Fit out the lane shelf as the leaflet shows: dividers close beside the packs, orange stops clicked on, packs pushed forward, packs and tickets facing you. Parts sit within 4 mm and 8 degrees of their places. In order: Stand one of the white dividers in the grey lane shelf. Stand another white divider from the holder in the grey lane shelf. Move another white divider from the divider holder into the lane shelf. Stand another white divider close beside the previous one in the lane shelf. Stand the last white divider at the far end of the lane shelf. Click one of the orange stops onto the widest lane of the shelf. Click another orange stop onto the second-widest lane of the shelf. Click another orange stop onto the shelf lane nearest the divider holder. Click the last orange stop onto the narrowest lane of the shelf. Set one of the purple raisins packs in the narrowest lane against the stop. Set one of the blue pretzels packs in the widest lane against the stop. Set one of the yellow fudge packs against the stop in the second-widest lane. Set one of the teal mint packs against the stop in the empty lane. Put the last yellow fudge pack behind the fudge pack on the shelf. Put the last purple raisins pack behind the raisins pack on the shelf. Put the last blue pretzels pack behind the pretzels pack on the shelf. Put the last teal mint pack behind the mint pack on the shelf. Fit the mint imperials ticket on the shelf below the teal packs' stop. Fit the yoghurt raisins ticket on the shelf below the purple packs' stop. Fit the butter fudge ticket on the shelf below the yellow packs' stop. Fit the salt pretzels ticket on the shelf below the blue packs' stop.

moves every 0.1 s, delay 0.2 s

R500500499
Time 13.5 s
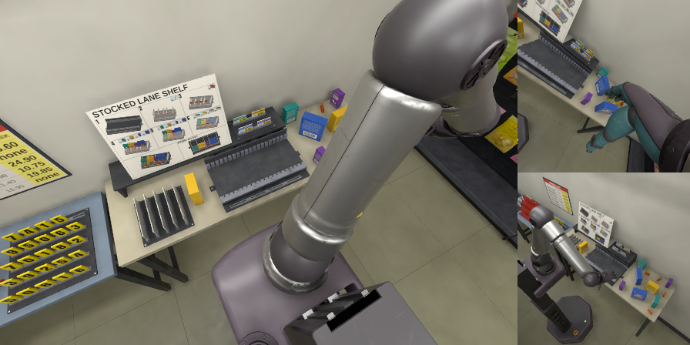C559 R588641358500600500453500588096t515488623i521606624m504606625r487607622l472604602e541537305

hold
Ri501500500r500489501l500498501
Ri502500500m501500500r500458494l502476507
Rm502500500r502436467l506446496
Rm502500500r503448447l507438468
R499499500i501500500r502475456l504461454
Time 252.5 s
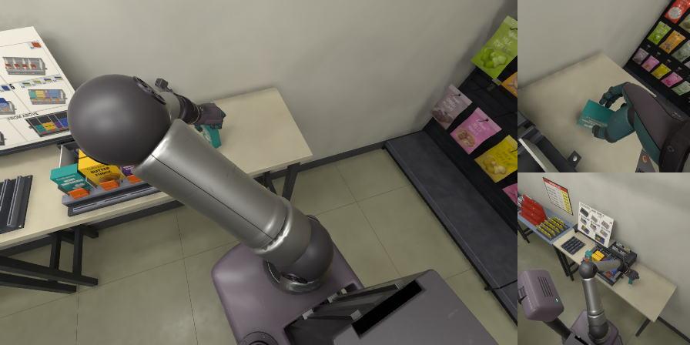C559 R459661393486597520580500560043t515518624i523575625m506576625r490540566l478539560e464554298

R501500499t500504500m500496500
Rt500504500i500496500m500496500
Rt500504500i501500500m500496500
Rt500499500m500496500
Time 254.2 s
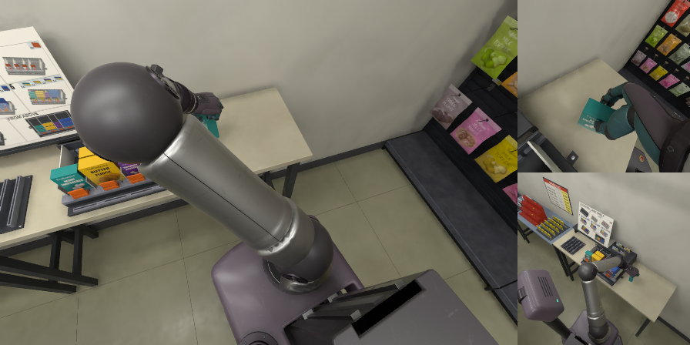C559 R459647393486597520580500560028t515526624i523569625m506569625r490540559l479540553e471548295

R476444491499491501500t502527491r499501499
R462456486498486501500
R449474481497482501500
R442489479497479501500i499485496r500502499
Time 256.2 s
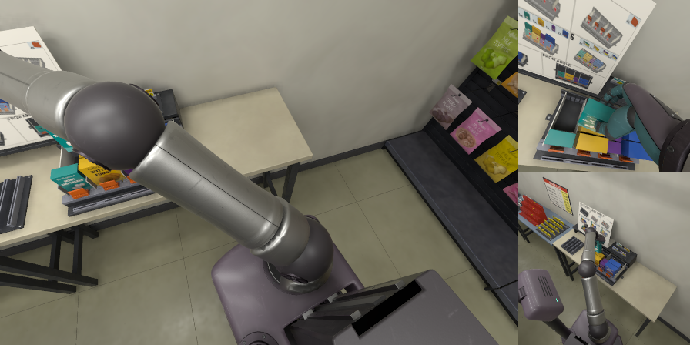C559 R369623360486598484485514598028t515526624i524569625m506569625r490543556l478541551e461558299

R484500494499494500500
R494499497
hold
hold
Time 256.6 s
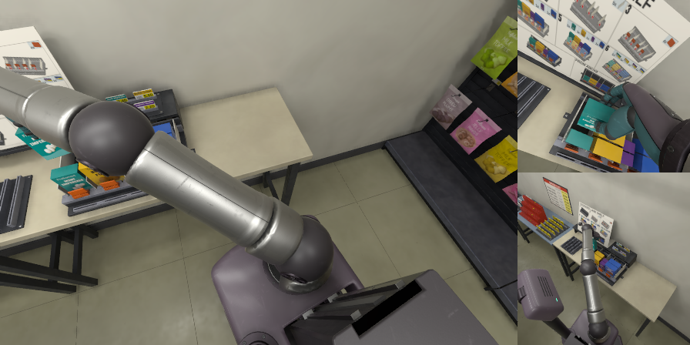C559 R357624356490597480471516594028t515526624i524569625m506569625r490543556l478541551e454568303

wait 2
R503505500500501501500
R504513501499503501500
R504525500
R503532500
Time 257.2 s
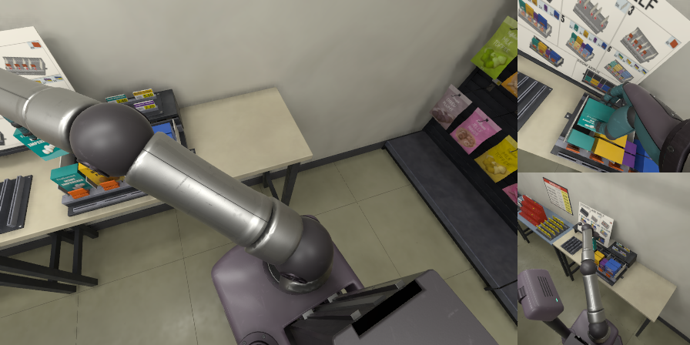C559 R356624356489597480471516594028t515526624i524569625m506569625r490543556l478541551e454569303

R502533499
R502526499
R500516498
R498508498500500501500
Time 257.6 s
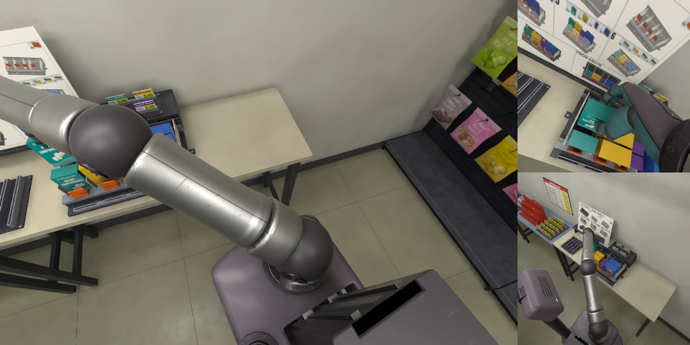C559 R357635356489597479473517595028t515526624i524569625m506569625r490543556l478541551e453569303

R499506498
R502508498500500502500
R506515498499500503500
R507521499499500505500
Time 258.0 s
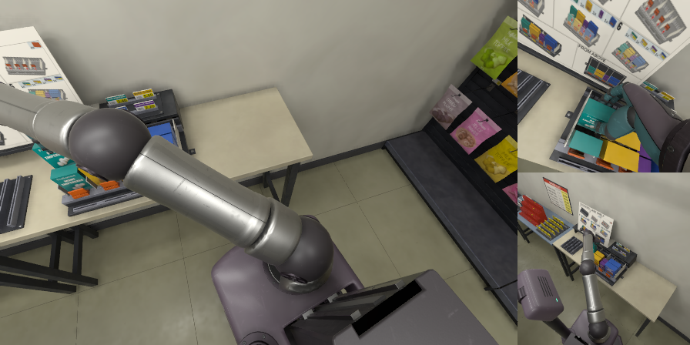C559 R356639356488597479473517595028t515526624i524569625m506569625r490543556l478541551e452571302

R508527499498500506500
R508530499498500505500
R506526498499500504500
R504519498
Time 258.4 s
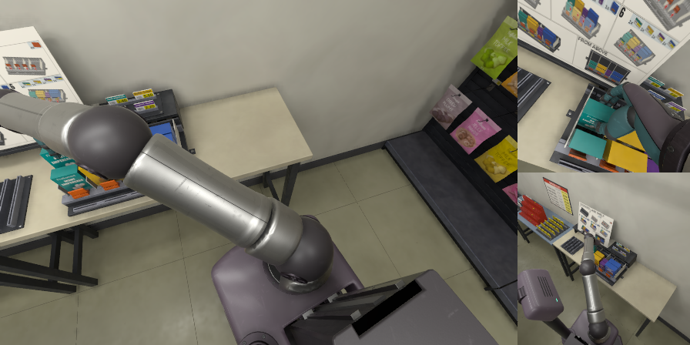C559 R357646355484596478472517594028t515526624i524569625m506569625r490543556l478541551e453569302

R502510499
R502504499
hold
hold
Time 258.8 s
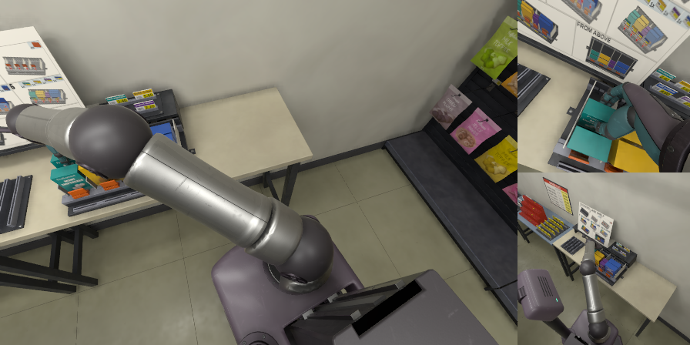C559 R359654355480595477471517594028t515526624i524569625m506569625r490543556l478541551e453569302

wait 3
Rt502514497i499492499m500493498
Rt499500500i500499500m500499500
Rt500498500i500502500m500502500
Rt500498500i500504500m500503500
Rm500503500
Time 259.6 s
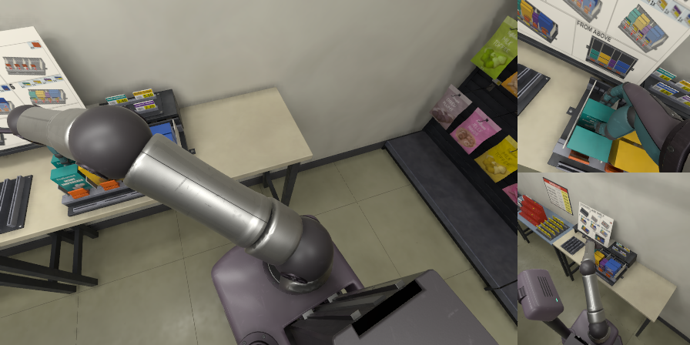C559 R358655355480595477471517594030t515524625i524569626m506569625r490543556l478541551e453569302

hold
R501498501t500498500i500501500
R500496502
R501494502
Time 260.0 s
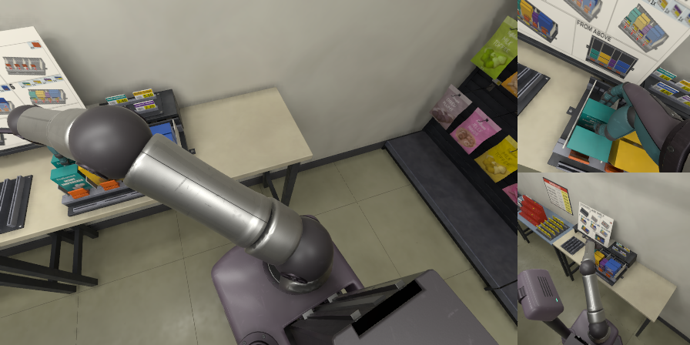C559 R359655355480595477471517594035t515522625i524572626m506573625r490543556l478541551e453569302

R501491500
R502489498
R502489496
R503491496
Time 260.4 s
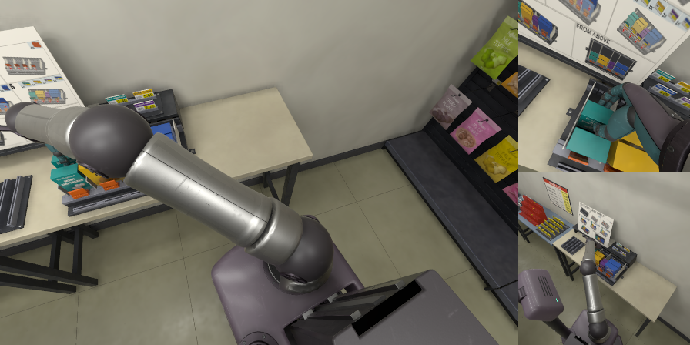C559 R358653355480595477471517594037t514521625i524573626m506573625r490543556l478541551e453569303

R503494496
R503494497
R502492498
R501492499
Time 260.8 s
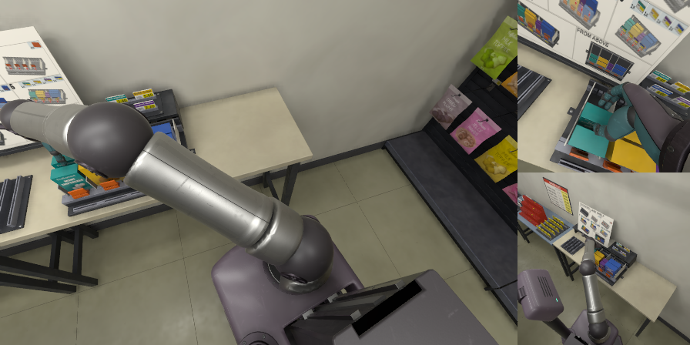C559 R359650354480595477471517594037t514521625i524573626m506573625r490543556l478541551e454567302

R501494499t500499500r500499502l500499502
Rr500498504
Rr500497505l500498505
Rr500499506
